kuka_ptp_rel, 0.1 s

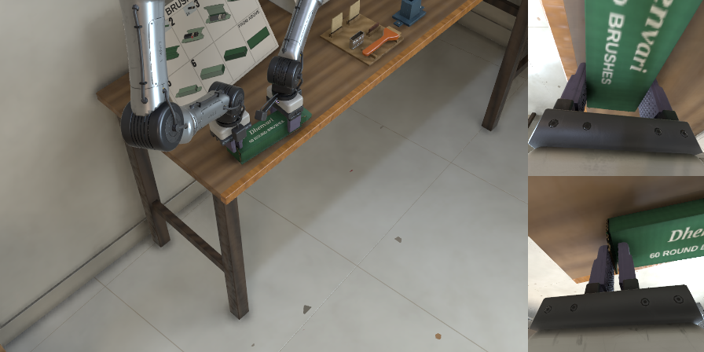R joints 27 22 -126 96 10 -60 -64, 61 -97 53, 0 6 -100, -6 100 6, 10. L joints -23 16 -52 88 -10 -62 -29, 51 81 25, 0 0 -100, -100 -5 0, 62. Torso joints 666. Base. Camera 1086 -693 1378, -52 35 -78, 59 81 -3

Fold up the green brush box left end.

R: PTP_REL {A1 -0.31, A2 -1.41, A3 0.20, A4 -0.98, A5 2.27, A6 -3.65, A7 -0.69}
R: GRIP(1.7)
L: PTP_REL {A1 -0.03, A2 0.12, A3 0.03, A4 0.02, A5 0.03, A6 0.05, A7 0.00}
L: GRIP(52.2)
